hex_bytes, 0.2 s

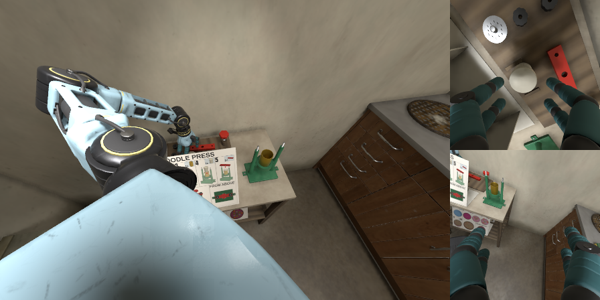R 525 297 -57, -11 58 81, 89 -31 34, 112, tips 19 -66 131, 19 66 131, -19 66 131, -19 -66 131. L -178 624 447, 0 100 0, 38 0 93, 60, tips 19 38 131, 19 -38 131, -19 -38 131, -19 39 131. Base. Head 49 54. Camera 750, 0 81 58, 100 0 0

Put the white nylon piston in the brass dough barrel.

8008008008008008000008008008008008008008008008008008008008047F5841800800800757800800800800800800800800800800800800800800800800800
